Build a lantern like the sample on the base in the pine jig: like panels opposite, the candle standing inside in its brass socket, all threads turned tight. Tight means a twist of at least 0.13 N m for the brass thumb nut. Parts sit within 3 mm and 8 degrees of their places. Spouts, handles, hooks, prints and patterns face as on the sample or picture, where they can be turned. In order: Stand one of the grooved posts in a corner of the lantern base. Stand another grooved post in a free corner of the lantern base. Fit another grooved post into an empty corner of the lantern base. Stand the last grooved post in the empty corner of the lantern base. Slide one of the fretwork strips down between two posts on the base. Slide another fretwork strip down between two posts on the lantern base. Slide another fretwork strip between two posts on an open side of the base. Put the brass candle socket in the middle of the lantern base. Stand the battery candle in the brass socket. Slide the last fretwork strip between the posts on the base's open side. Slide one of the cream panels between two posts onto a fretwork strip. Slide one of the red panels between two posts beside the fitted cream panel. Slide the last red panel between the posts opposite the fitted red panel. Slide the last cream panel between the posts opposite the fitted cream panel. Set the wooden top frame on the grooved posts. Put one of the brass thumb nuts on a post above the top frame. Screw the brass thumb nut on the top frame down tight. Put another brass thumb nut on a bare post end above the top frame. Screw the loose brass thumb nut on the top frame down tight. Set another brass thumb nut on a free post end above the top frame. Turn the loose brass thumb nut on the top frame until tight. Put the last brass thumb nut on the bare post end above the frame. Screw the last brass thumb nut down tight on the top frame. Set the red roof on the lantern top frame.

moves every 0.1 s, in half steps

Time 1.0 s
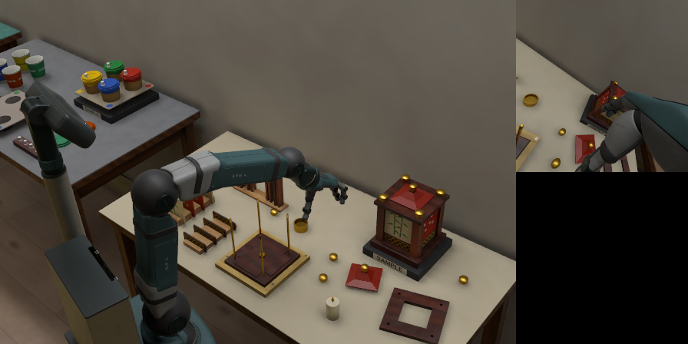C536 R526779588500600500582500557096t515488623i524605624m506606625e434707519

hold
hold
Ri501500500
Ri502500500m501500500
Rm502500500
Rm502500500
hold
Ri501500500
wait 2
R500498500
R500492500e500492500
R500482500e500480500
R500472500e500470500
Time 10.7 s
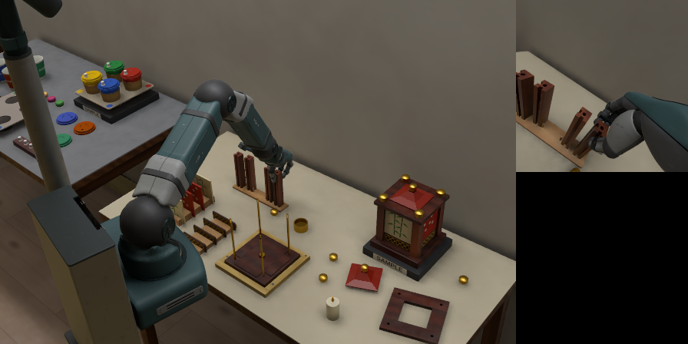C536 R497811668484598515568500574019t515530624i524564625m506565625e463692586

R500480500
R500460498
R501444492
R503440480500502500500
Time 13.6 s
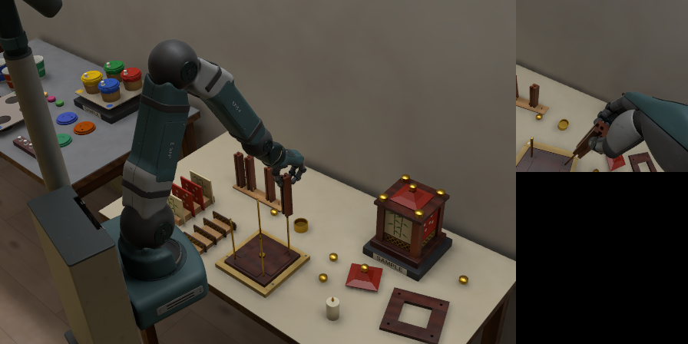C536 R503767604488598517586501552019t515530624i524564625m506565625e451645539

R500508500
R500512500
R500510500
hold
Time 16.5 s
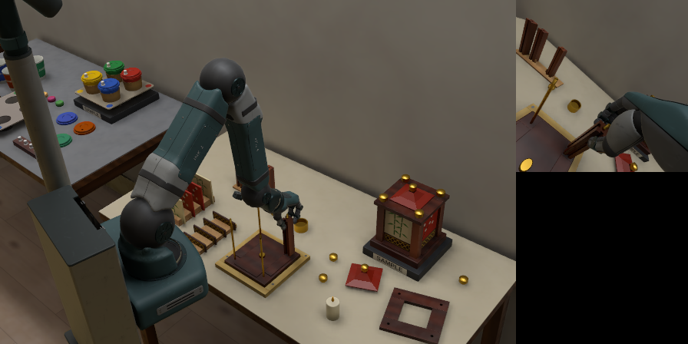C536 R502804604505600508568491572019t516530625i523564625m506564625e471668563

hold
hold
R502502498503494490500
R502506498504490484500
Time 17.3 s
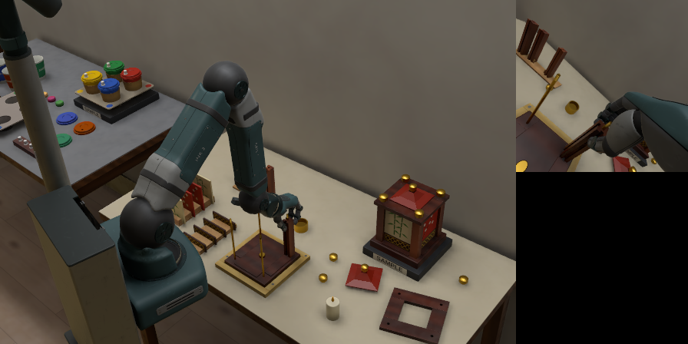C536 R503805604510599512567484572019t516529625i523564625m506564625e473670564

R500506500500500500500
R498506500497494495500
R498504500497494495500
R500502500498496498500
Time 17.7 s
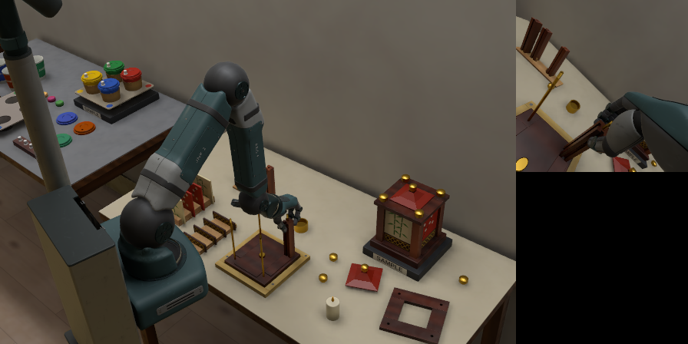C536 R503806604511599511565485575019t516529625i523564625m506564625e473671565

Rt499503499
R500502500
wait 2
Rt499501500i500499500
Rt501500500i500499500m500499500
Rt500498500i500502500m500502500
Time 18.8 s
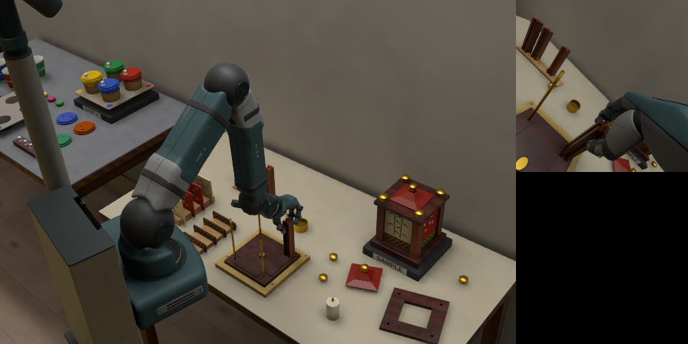C536 R503806604511599511565484575031t516524625i523570625m506570625e473671565

hold
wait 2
R500474500
R500448500
R498434502
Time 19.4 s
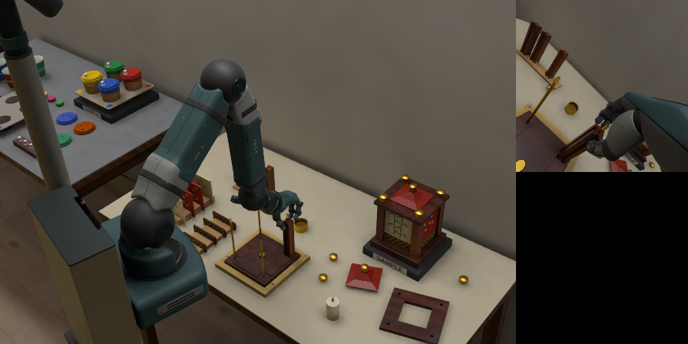C536 R503803604511599511565484575031t515524625i524570625m506570626e471667562

R499436510500500502500
R495458534501498506500
R491482561503498508500t500497500i500503500m500503500
R487498587505498511500
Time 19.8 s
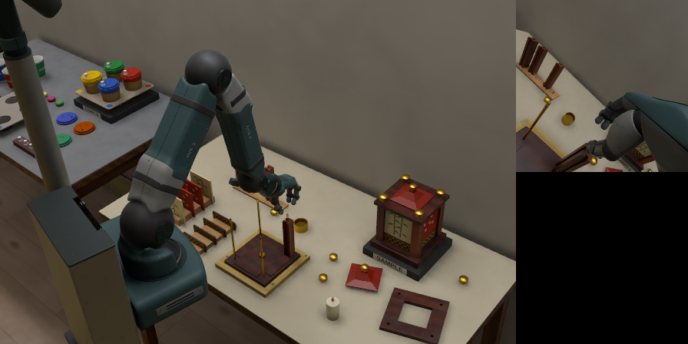C536 R502792610508599512564486575033t515523625i524571626m506571626e465660559

R483504601506498513500
R481506606506498515500
R481506606504500515500
R481506606504502515500
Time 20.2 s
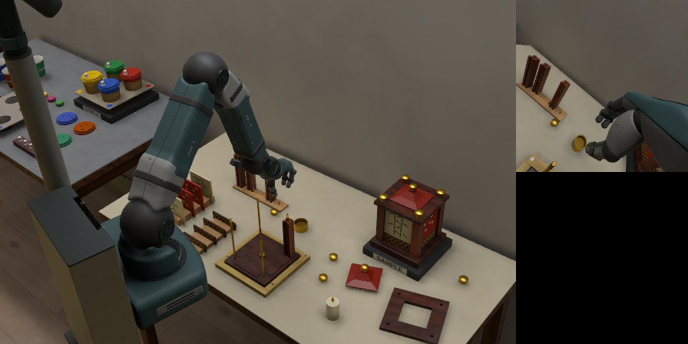C536 R498793632498599515565490575037t515521625i524573626m506573626e462666567

R481506606506502513500
R481506606504502513500
R481506606504504515500
R481506606504506515500
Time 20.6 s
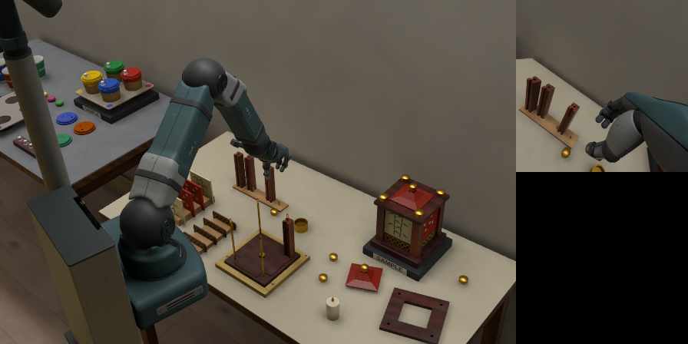C536 R495794652489598517567495574037t515521625i524573626m506573626e460674576

R483508601504504513500
R486512585503504510500
R489516563503504508500
R493522533
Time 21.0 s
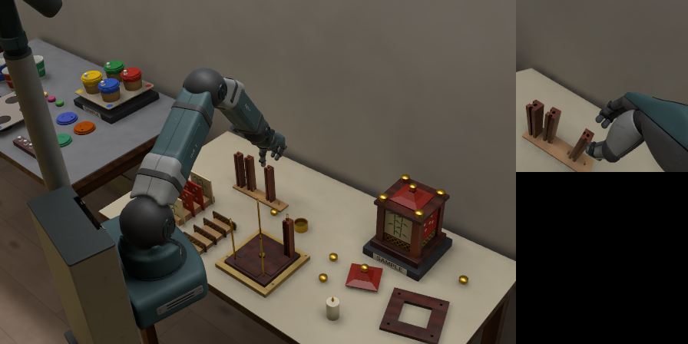C536 R491797672481596519569500572037t515521625i524573626m506573626e459684584

R496524512
R500516502
hold
hold
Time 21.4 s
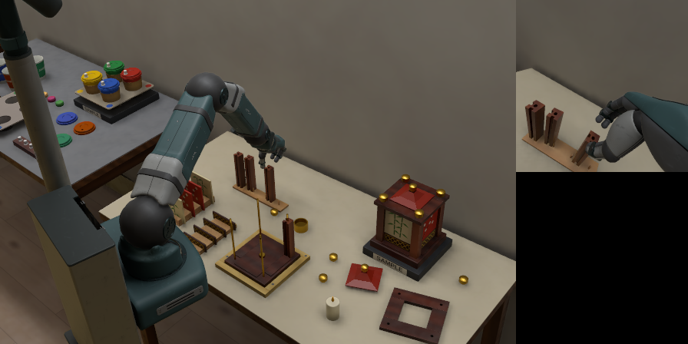C536 R490801675480596520570500571037t515521625i524573626m506573626e459687586

hold
hold
R500512500
R500526500
R500538500
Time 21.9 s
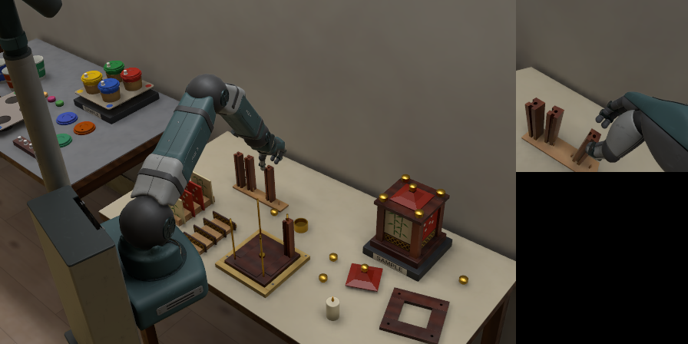C536 R490803675480596520570500571037t515521625i524573626m506573626e459689586

R500542500
R500534498
R500522498
R500510500
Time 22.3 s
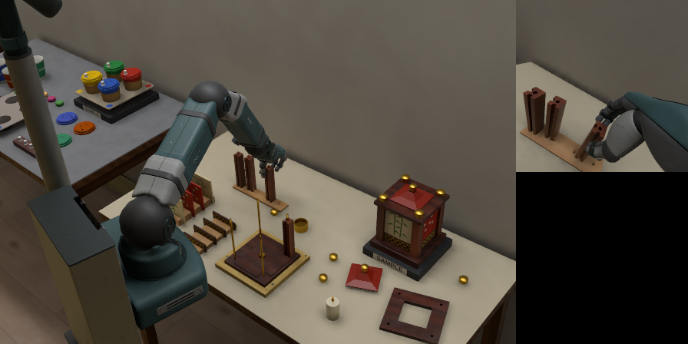C536 R490810675480596520570500572037t515521625i524573626m506573626e460694588

hold
hold
Rt500507500i500494500m500493500
Rt500512500i500488500m500487500
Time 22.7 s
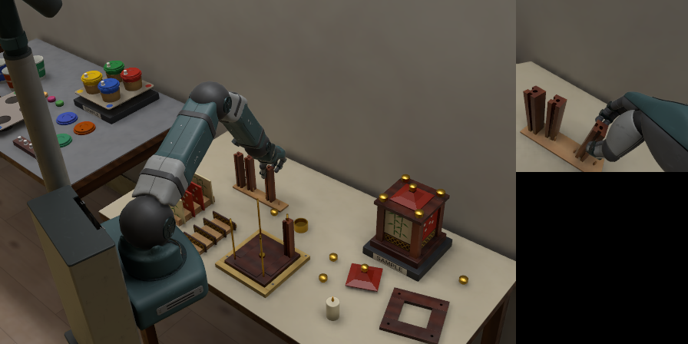C536 R490811675480596520570500572030t515524625i524570626m506570626e460695588

Rt500504500i500496500m500497500
Rt500505499i500498499m500498499
Rt500504499i500499499m500499499
hold
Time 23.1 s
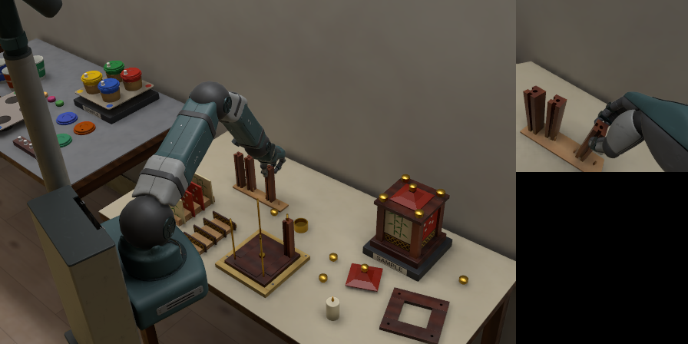C536 R490811675480596520570500572020t515530624i524565625m506565625e460695588

hold
hold
hold
hold
R500482498
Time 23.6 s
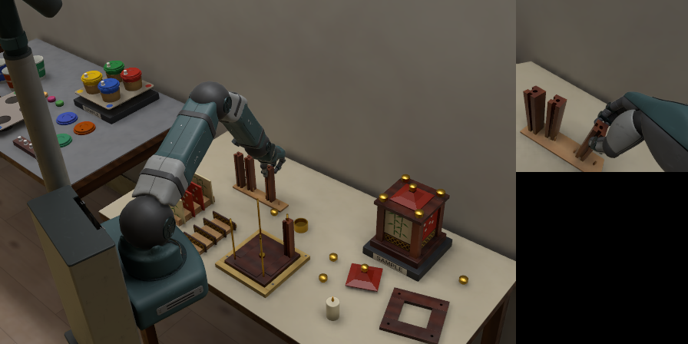C536 R490810675480596520570500572020t515530624i524565625m506565625e460695588

R500464498
R501444496
R499434492
R496426473500502500500
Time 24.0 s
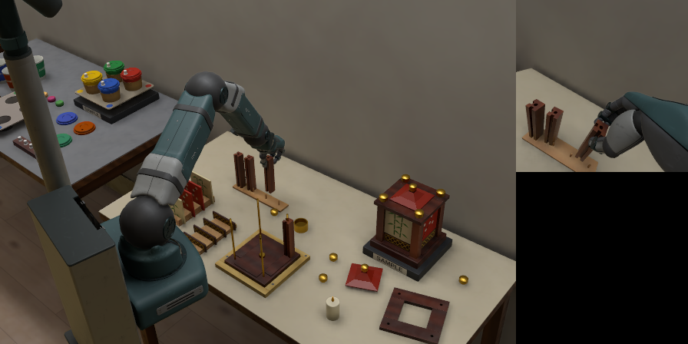C536 R490800674480596520570499571020t515530624i524565625m506565625e459687585

R493424452
R490430432500504500500
R487440419498504502500
R486446415498504502500
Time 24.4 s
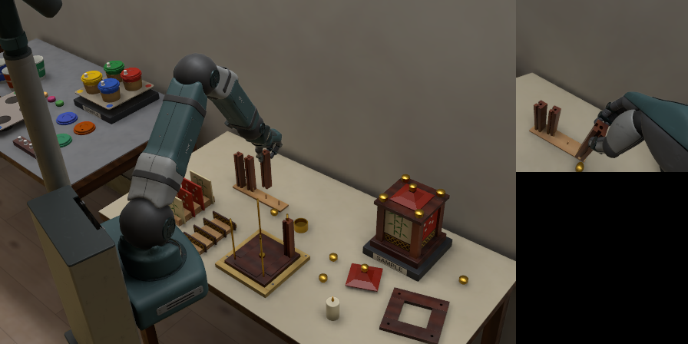C536 R488784659480596521572500569020t515530624i524565625m506565625e456670575

R486446415498504500500
R486444415500504500500
R486444413500506500500
R486446413498506502500
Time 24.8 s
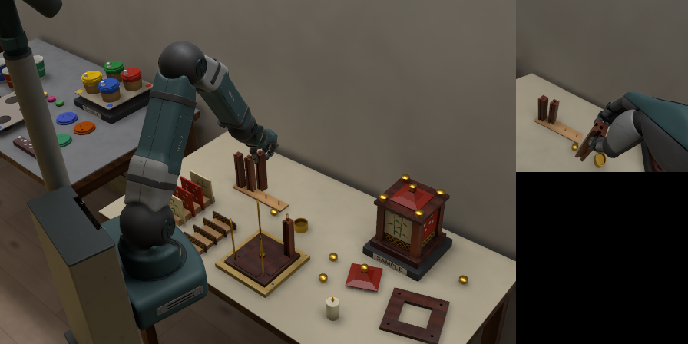C536 R485773641481596522575499567020t515530624i524565625m506565625e452656561

R486446415498506502500
R487450421498504500500
R490460432498504500500
R493484452
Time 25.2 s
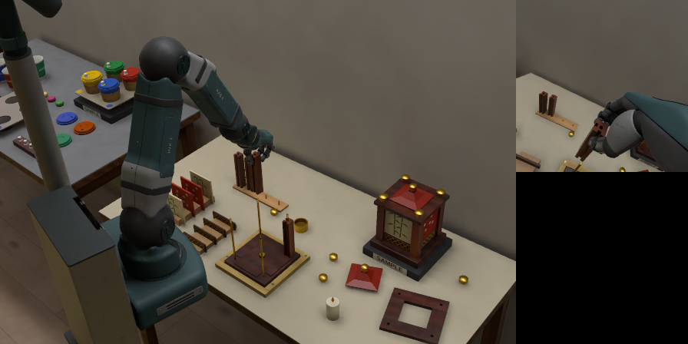C536 R482763625482596522577499564020t515530624i524565625m506565625e445646546

R496504471498502502500
R500514488500502500500
R501514496
hold
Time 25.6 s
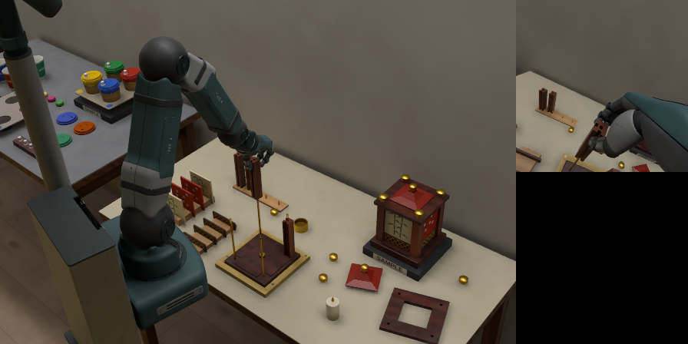C536 R482766623482596522577500563020t515530624i524565625m506565625e445645545

R502502500
hold
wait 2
R498502500
R498504500498498500500
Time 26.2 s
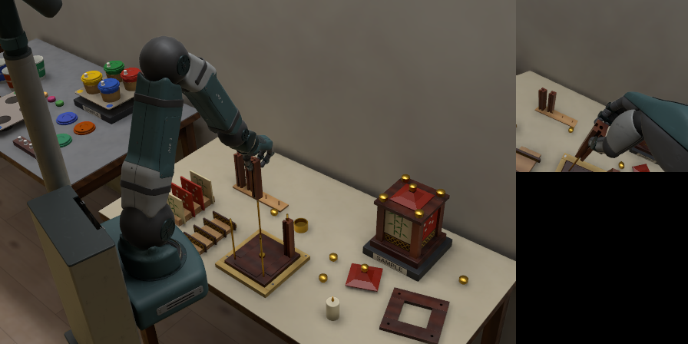C536 R482766623482596522577500563020t515530624i524565625m506565625e445646545

R498506500
R500506500
R500510500
R500512498
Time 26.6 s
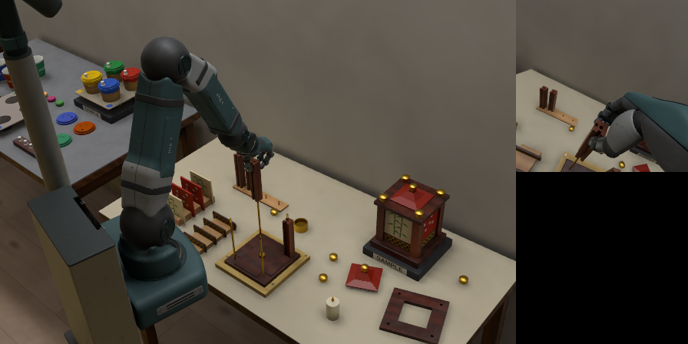C536 R482767623482596521577500564020t515530624i524565625m506565625e446646546

hold
R500502500
R500500500
hold
hold
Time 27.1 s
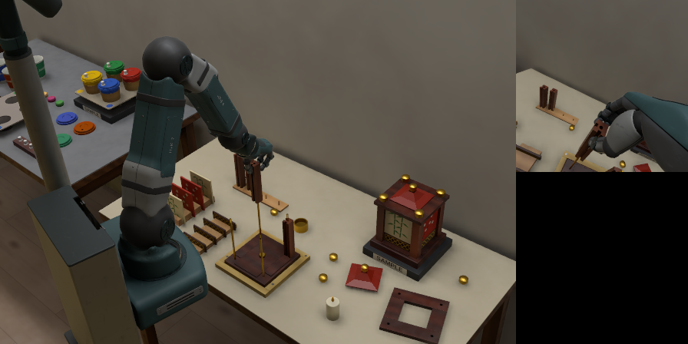C536 R482769623482596521577500564020t515530624i524565625m506565625e446647547

R494502499500498500500
R490504501
R492510501
R496514499
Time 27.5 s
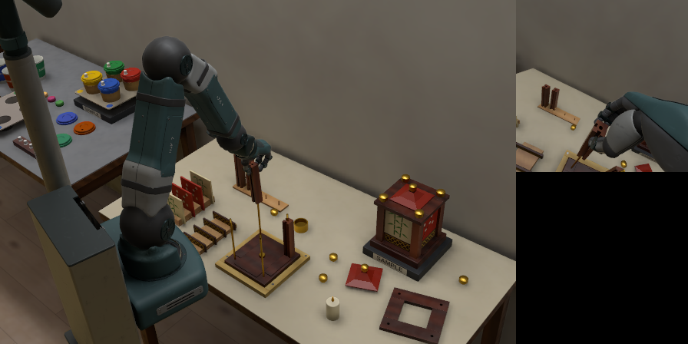C536 R480770623482596521576500565020t515530624i524565625m506565625e446647548

R502518500
R504518499
R504510501
hold
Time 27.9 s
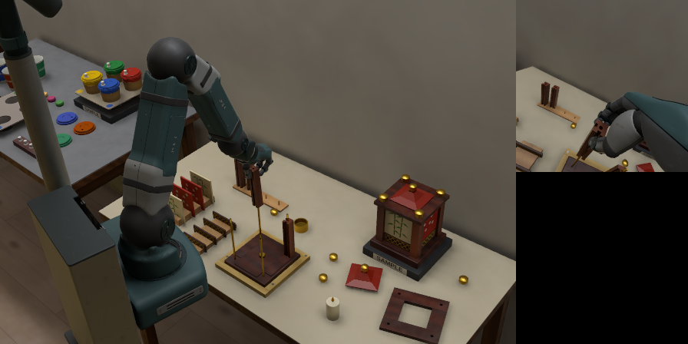C536 R481773623482596521576500565020t515530624i524565625m506565625e448648550

hold
R500500498
R500504498
R502522500498496498500
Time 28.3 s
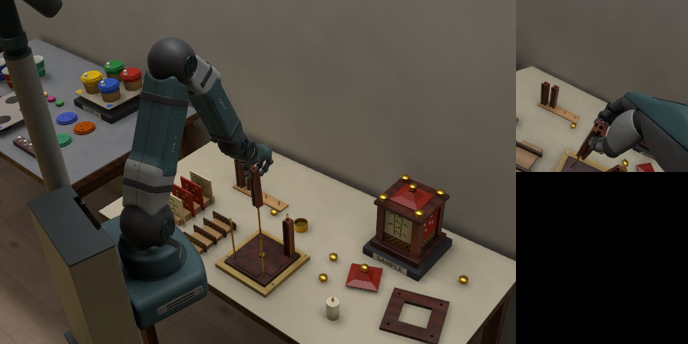C536 R481774622482596521576500565020t515530624i524565625m506565625e448649550

R504540501497490492500
R504544503494478483500
R500538502490466474500
R496530501488462472500
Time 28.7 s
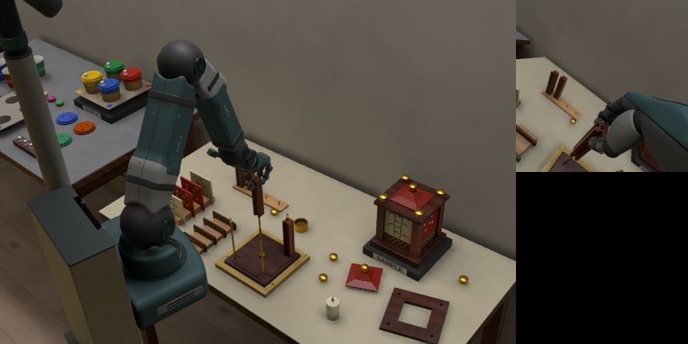C536 R482783623493599513562494578020t515530624i524565625m506565625e452653557

R494526501488464474500
R495524503487468478500
R497524504487470480500
R495526503483464477500t501503499
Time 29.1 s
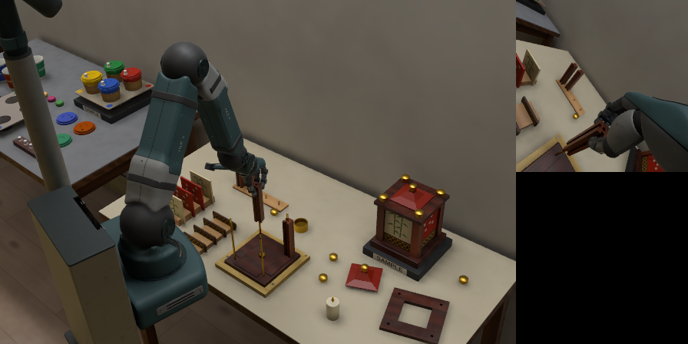C536 R482787623505600504544494590020t515530624i524565625m506565625e453656561

R493532503479456475500
R493536503475454474500
R495536503475452476500
R495536503473452478500
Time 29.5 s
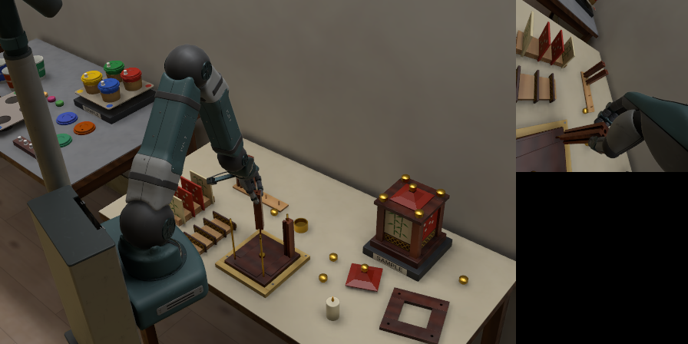C536 R481795623527596491507507599019t516530624i524565625m506565625e453660567

R496534501473452480500
R494534501472452484500
R496532501472456486500
R496526499477466491500
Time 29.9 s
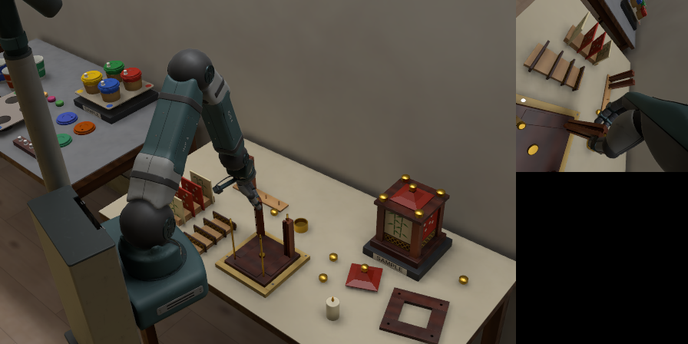C536 R481802623542589484477528593020t516530624i524566625m506565625e454665572

R498518500487478494500
R498512500494490497500
R500512498496496499500t500503500
Rt500501500i500499500
